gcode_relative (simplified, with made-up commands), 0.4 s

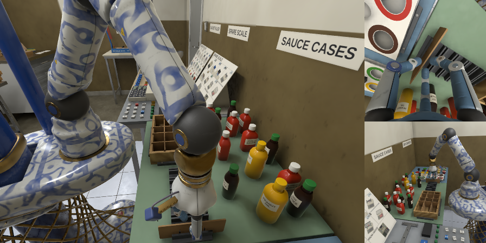R 288 -383 69, 0 -1 -100, 33 94 -1, 20, tips 0 -18 147, 16 9 146, -16 9 147. Base. Camera 180 -561 465, 36 77 -53, 91 -42 0

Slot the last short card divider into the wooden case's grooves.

G91 G1 X-0.5 Y-0.2 Z-5.8 A0.0 B0.0 C0.0 S6.2
M100 (thumb) 0.0 7.0 0.0
M100 (index) -4.7 -2.5 0.1
M100 (middle) 6.1 -3.6 -0.8
